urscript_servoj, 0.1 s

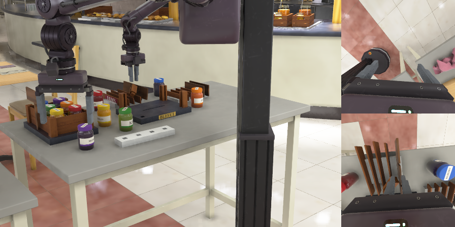R joints 77 71 -113 53 -58 18 -54, 407 -635 108, 1 1 -100, -75 -66 -1, 17. L joints 121 80 -131 107 -79 2 -156, 401 421 244, 0 0 -100, 100 -2 0, 110. Torso joints 901. Base. Camera 44 1484 586, 8 -95 -29, -100 -8 -2
servoj([1.3475, 1.2348, -1.9741, 0.9198, -1.0120, 0.3076, -0.9357]) # right
rq_move(215) # right
servoj([2.1154, 1.4013, -2.2877, 1.8654, -1.3722, 0.0321, -2.7250]) # left
rq_move(0) # left
set_torso([0.901])
set_base([0.000, 0.000, 0.0000])

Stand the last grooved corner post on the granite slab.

servoj([1.3321, 1.2230, -1.9773, 0.9082, -0.9975, 0.3072, -0.9373]) # right
servoj([2.1162, 1.4034, -2.2876, 1.8663, -1.3732, 0.0315, -2.7259]) # left
set_base([0.000, 0.000, -0.0001])
